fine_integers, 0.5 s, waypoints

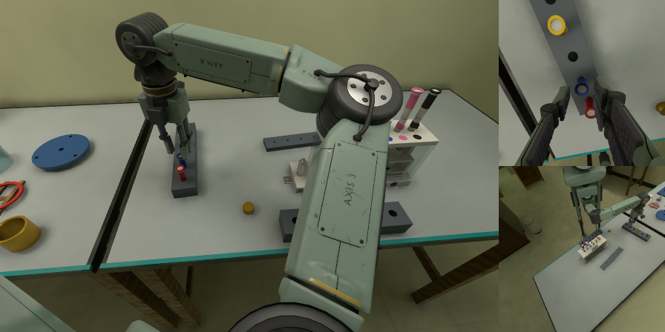R 534 380 106, 0 0 -100, 27 -96 0, 32. Base. Head 26 46. Camera 228 35 482, 62 30 -72, 44 -90 0
53396,38024,10638,31100,4265,-12,3192,0,0,0,4534,8033

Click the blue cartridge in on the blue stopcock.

53363,38019,6296,31190,4265,66,993,-2,-8,0,4536,8033
